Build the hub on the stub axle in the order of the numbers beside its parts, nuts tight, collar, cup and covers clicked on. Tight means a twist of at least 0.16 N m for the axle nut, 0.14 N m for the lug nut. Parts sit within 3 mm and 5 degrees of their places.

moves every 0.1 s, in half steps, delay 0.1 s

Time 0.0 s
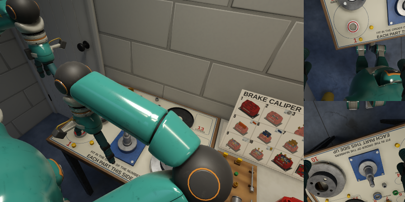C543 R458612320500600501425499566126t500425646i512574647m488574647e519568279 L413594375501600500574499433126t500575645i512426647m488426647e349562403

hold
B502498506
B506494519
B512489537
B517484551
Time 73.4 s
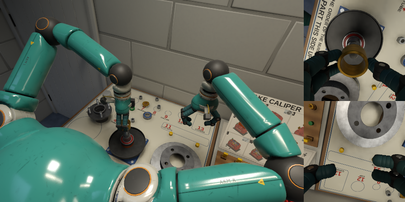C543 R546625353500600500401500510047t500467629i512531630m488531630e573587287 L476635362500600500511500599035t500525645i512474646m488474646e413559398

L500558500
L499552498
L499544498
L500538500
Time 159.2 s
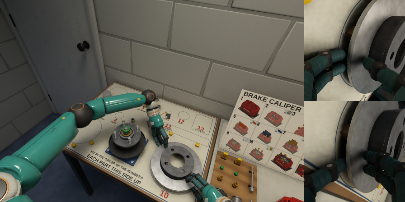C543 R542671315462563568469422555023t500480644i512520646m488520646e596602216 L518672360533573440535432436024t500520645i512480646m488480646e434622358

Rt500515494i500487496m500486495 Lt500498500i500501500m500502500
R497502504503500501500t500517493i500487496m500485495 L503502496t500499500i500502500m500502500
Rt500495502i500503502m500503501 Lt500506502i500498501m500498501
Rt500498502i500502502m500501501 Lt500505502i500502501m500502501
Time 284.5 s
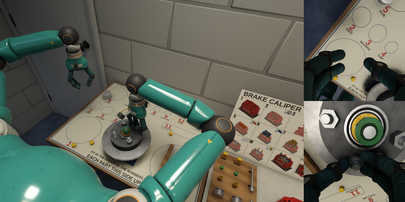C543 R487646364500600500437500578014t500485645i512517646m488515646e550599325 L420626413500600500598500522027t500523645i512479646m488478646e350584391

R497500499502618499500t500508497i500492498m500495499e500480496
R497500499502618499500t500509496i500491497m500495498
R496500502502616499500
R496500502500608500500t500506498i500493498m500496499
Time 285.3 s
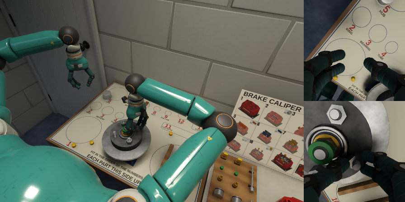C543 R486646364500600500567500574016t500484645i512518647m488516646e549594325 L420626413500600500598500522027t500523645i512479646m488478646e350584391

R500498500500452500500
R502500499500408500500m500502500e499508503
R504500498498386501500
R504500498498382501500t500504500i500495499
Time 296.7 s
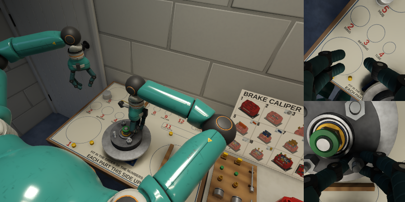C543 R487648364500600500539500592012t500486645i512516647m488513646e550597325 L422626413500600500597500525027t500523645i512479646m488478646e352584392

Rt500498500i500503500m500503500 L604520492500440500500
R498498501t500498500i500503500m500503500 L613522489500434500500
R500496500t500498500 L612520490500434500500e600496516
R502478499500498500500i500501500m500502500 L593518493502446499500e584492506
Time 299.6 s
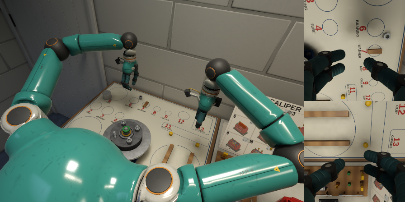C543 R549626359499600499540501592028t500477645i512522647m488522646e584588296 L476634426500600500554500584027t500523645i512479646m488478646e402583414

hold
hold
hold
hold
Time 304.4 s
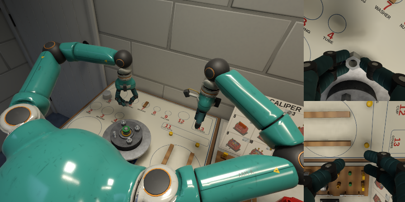C543 R548626357499600500540500592028t500477645i512522647m488522646e583588295 L472641399500600501600500501013t500515645i512485646m488485646e399587415

L473454408498554501500e502470490
L478462426498542501500
L484474447498530501500
L492488472498516501500
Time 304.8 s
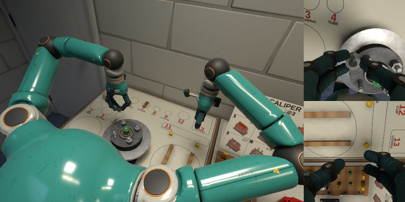C543 R548626357500600500540500592028t500477645i512522647m488522646e583588296 L467632381500600501594500466013t500515645i512485646m488485646e399580412

hold
hold
L500500500498500501500
hold
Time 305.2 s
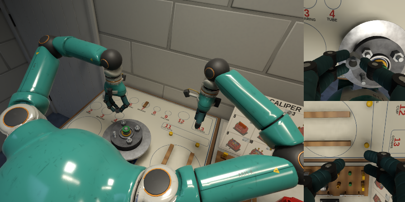C543 R548626357500600500540500592028t500477645i512522647m488522646e583588296 L466631379500600500592500462013t500515645i512485646m488485646e400580412

B499500500
B491497500
B477491500
B464485500
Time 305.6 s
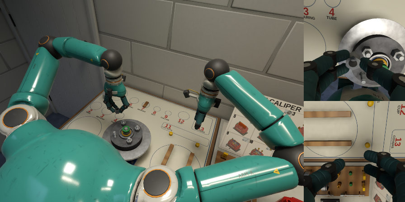C543 R548626356500600499540501592028t500477645i512522647m488522646e583588294 L466631377500600499592500462013t500515645i512485646m488485646e400580411

B458483500
B461485500
B473489500
L500504509500500500500 B489495500
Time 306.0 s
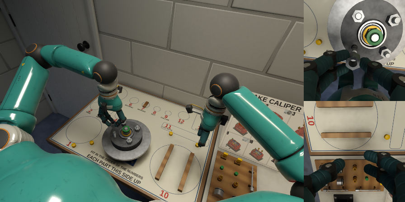C543 R546626335500600500540500592028t500477645i512522647m488522646e582588276 L465630357500600500592500462013t500515645i512485646m488485646e399580393

hold
hold
hold
hold
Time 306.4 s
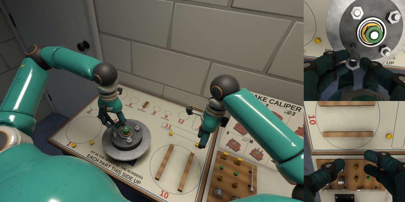C543 R546626336500600500540501592028t500477645i512522647m488522646e582588273 L465631357500600500592500462013t500515645i512485646m488485646e399580390

hold
hold
hold
L501520502501500502500
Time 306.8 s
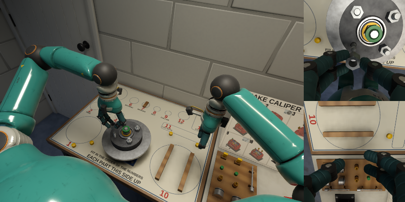C543 R546626335500600500540500592028t500477645i512522647m488522646e582588273 L465631357500600500592500462013t500515645i512485646m488485646e399580390

L501538502504500503500
L501540502
L501534502
L500532500
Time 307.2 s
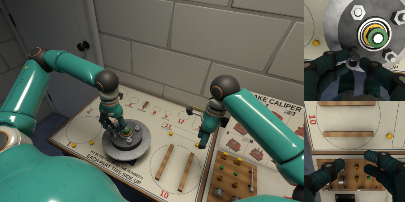C543 R546626335500600500540500592028t500477645i512522647m488522646e582588273 L465638357498600502592502462013t500515645i512485646m488485646e400583391

L500532500
L500528500
L500524500
L500514500
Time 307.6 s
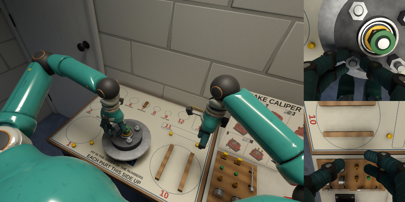C543 R546626335500600500540500592028t500477645i512522647m488522646e582588273 L465645357498600502592502462013t500515645i512485646m488485646e400586392

L500504500
hold
hold
L500502500497550499500i500508497m500507497e496508502
L499502498495600498500t500491497m500508497
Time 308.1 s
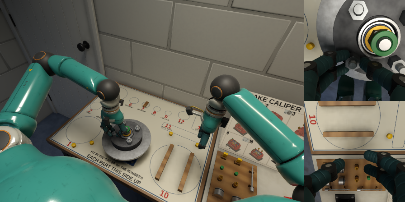C543 R546626335500600500540500592028t500477645i512522647m488522646e582588273 L465646357499600502592502462013t500515645i512485646m488485646e401587392

L499502498497618499500e497522506
L499502498499618498500
L499502498500618500500
L498502501498614501500e504518503
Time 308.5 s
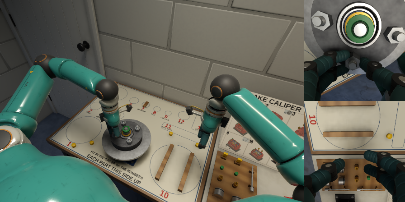C543 R546626335500600500540500592028t500477645i512522647m488522646e582588273 L465646357500600500536500407012t500515645i512485646m488485646e400591393

L498502501498590501500
L500500500500562500500t500493498i500506498m500506498
L500500500500532500500t500498499i500502499m500502499
L500500500500510500500t500501500i500499500m500499500
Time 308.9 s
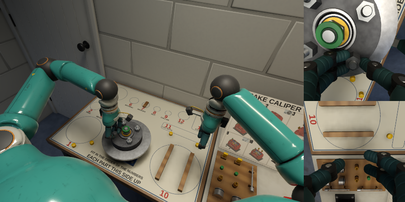C543 R546626335500600500540500592028t500477645i512522647m488522646e582589273 L464646357500600500470500405013t500515645i512486646m488486646e400595394

L500498500500502500500t500502500i500498500m500498500
L500498500500494500500t500503500i500497500m500497500
L502498499500452500500i500497500m500497500
L502496499500406500500e500478496
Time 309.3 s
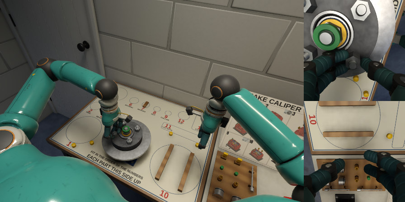C543 R546626335500600500540500592028t500477645i512522647m488522646e582589273 L464646357500600500467500406017t500517645i512483646m488483646e400595394

L503496501500386500500
L503500501500384500500t500496500i500503500m500503500
L503502501500382500500e499476494
L501500502500382500500t500496500i500504500m500504500
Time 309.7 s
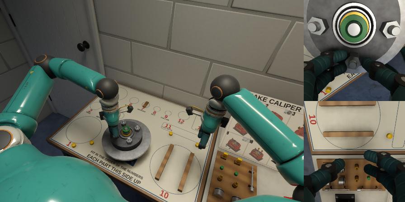C543 R546626335500600500540500592028t500477645i512522647m488522646e582588273 L465645357500600500543500410020t500518645i512482646m488482646e400591393

L501500502502382499500t500501500i500504500m500499500
L501502502502398499500t500496498i500502499m500502499
L500502500500482500500t500492497i500505498m500504499
L499502498498570501500t500490496i500505498m500506498e502512504
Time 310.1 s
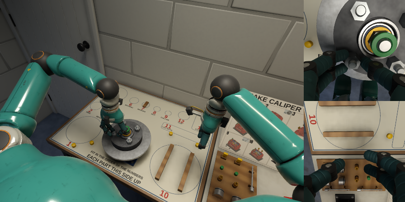C543 R546626335500600500540500592028t500477645i512522647m488522646e582588273 L465645357500600500594500466017t500517646i512484647m488483646e399587392

L499502498500610500500t500492498i500504499m500504499
L497500499500618500500i500505499e502516504
L497500499500618500500m500504499
L497500499500618500500t500491497i500506498
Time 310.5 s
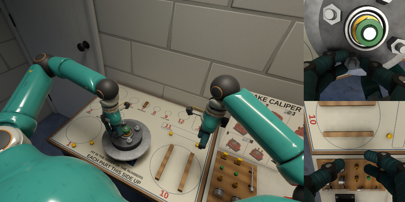C543 R546626335500600500540500592028t500477645i512522647m488522646e582588273 L465646357500600500557500418015t500516645i512484646m488484646e400590393

L496500502500616500500t500491496i500507497m500505498e504520503
L498500501500606500500t500493497i500505498m500504499
L498500501500566500500t500498499i500502500m500501500
L501498502500524500500t500501500i500499500m500499500
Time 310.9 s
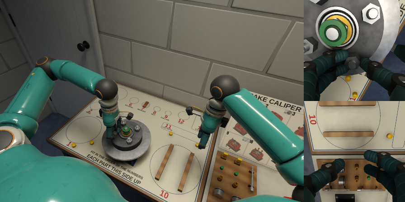C543 R546626335500600500540500592028t500477645i512522647m488522646e582589273 L464646357500600500476500403014t500515645i512484646m488485646e400594394

L501498502500506500500t500502500i500498500m500497500
L500498500500494500500t500503500i500496500m500496500
L502498499500452500500m500496500e499482498
L502500499500406500500t500502500i500498500m500499500
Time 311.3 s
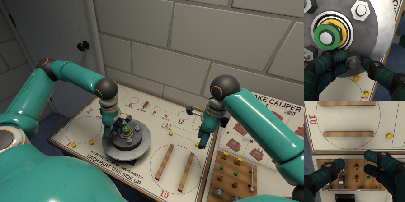C543 R546626335500600500540500592028t500477645i512522647m488522646e582589273 L464645357500600500465500406018t500518646i512482646m488483646e400595394

L503500501500386500500t500502500
L503500501500384500500t500495500i500504500m500503501
L503500501500382500500i500505500m500504501e495476496
L501500502500382500500i500505500m500504500
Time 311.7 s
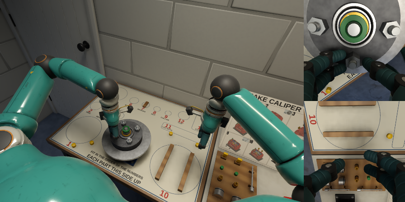C543 R546626335500600500540500592028t500477645i512522647m488522646e582589273 L465645357500600500543500410022t500520646i512480647m488481646e400591393

L501502502500382500500t500499500i500502500m500502500
L501504502500398500500t500495498i500502499m500503499
L501502502500482500500t500491496i500504498m500507497e499494498
L499502498500570500500t500489495i500506497m500510496
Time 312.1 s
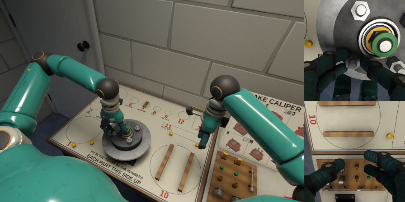C543 R546626335500600500540500592028t500477645i512522647m488522646e582588273 L465646357500600500596500473016t500516646i512484647m488482647e399587392

L499500498500610500500
L499500498500618500500t500490496i500506498e503520505
L497500499500618500500i500505499m500510497
L497500499500618500500
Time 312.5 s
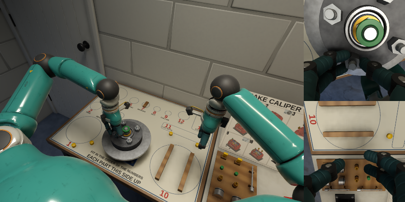C543 R546626335500600500540500592028t500477645i512522647m488522646e582588273 L465646357500600500566500425013t500515645i512486645m488483647e400590393

L497500499500618500500e502518504
L498500501500608500500t500492497i500503499m500507497
L498498501500566500500t500497499i500501499m500503499
L498498501500524500500t500501500i500499500m500499500
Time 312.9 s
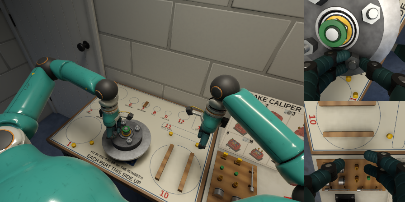C543 R546626335500600500540500592028t500477645i512522647m488522646e582589273 L464646357500600500475500403013t500515645i512486646m488483647e400594394

L500498500t500502500i500498500m500498500
L500498500500492500500t500503500i500497500m500497500
L500498500500452500500i500497500m500497500e496484497
L503498501500406500500
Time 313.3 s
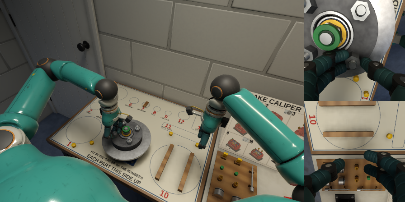C543 R546626335500600500540500592028t500477645i512522647m488522646e582589273 L464646357500600500467500406018t500517645i512484646m488481647e400595394

L503500501500386500500m500499500
L503502501500384500500t500496500i500503501m500505500
L503500501500382500500m500506500e499476494
L501500502500380500500i500504501m500506500
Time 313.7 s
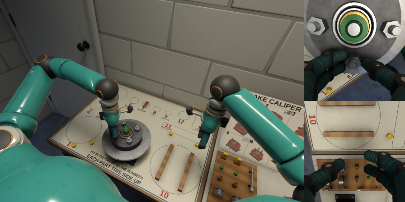C543 R546626335500600500540500592028t500477645i512522647m488522646e582588273 L465645357500600500543500410020t500518645i512482646m488480647e400591393

L501500502500382500500i500501499m500502499
L501502502502392499500t500495497i500503498m500505497
L500504500500432500500t500491496i500506497m500508497
Lt500493497i500504499m500506498
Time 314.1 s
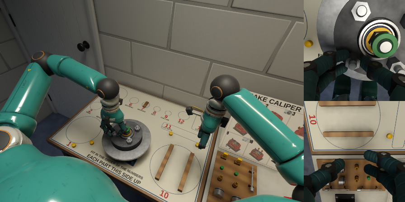C543 R546626335500600500540500592028t500477645i512522647m488522646e582588273 L465646357500600500597500475015t500516645i512485646m488483647e399587392

L500500500i500504499
hold
L500500500502508499500e499494498
L499500498500550500500e498500501
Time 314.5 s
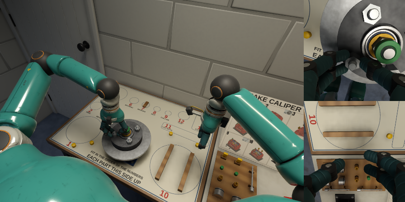C543 R546626335500600500540500592028t500477645i512522647m488522646e582588273 L465646357499600500599500486014t500515645i512485646m488484646e399587392

L499502498500594500500
L499502498500614500500
L498500496500618500500e503520505
L497500499500618500500t500492497i500505498m500506498
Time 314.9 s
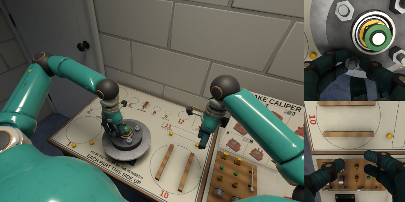C543 R546626335500600500540500592028t500477645i512522647m488522646e582588273 L465646357500600500574500433014t500515645i512485646m488484646e400589393

L497500499498618501500t500491497i500506498m500507498e500518504
L497500499498616501500
L498500501500606500500t500493497i500505498m500505498
L498500501500566500500t500498499i500502499m500502499
